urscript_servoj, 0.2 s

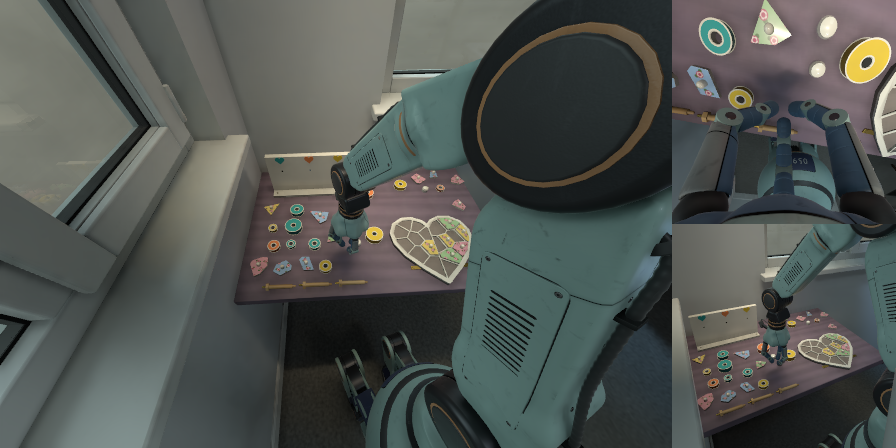R joints -4 8 122 -1 38 128, 367 28 81, 1 0 -100, -54 -84 0, 13, tips 0 -15 147, 12 7 146, -12 7 147. Torso joints 150. Base. Camera 53 184 632, 57 -21 -79, -35 -94 0
servoj([-0.0760, 0.1324, 2.1339, -0.0261, 0.6697, 2.2381])
rq_move(231)
set_thumb([0.000, -0.015, 0.147])
set_index([0.012, 0.007, 0.146])
set_middle([-0.012, 0.007, 0.147])
set_torso([0.150])
set_base([0.000, 0.000, 0.0000])

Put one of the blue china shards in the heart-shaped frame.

servoj([-0.1918, 0.1629, 2.0891, -0.0567, 0.6869, 2.3751])
rq_move(223)
set_thumb([0.000, -0.017, 0.147])
set_index([0.015, 0.009, 0.146])
set_middle([-0.015, 0.009, 0.147])
